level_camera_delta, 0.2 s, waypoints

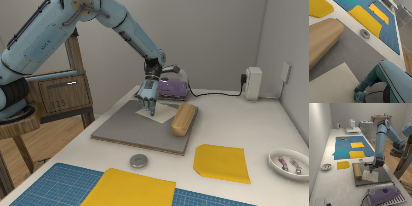R -28 379 734, 0 100 0, -34 0 -94, 0, tips 12 42 125, 17 52 126, 7 45 65, -10 43 57, -22 41 52. Camera 412, -2 42 91, 100 5 0

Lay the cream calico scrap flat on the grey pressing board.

R485501462500500500500t503510497i501490497m500500501r500500500l500500500
